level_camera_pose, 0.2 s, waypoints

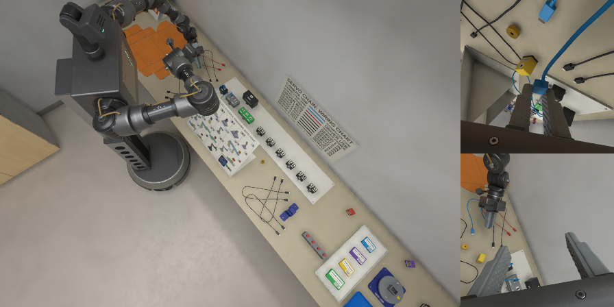R -133 980 881, 28 51 81, 62 -74 25, 72. L -129 1389 1121, 29 66 -69, 75 29 59, 15. Base. Camera 2284, 6 94 32, 100 -6 0
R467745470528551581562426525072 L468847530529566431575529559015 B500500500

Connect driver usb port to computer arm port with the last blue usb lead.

R462758472516546587564428526072 L467837525533558426556551565000
